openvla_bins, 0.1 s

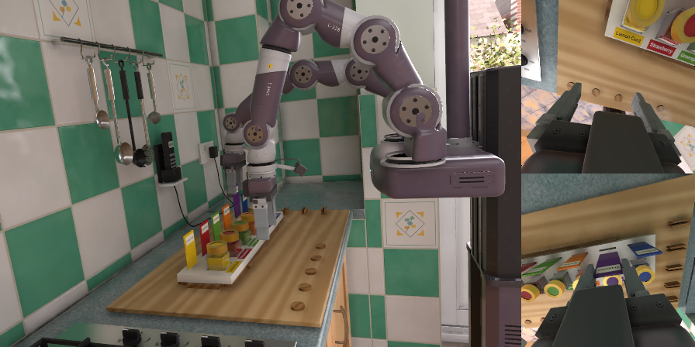R -87 50 1327, 1 98 21, 29 -20 94, 49. L 15 126 923, 9 98 18, 19 -19 96, 94. Base. Camera 443, -10 -98 -18

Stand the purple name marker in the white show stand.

128 130 129 128 128 128 106 128 128 128 128 128 128 255 128 128 128
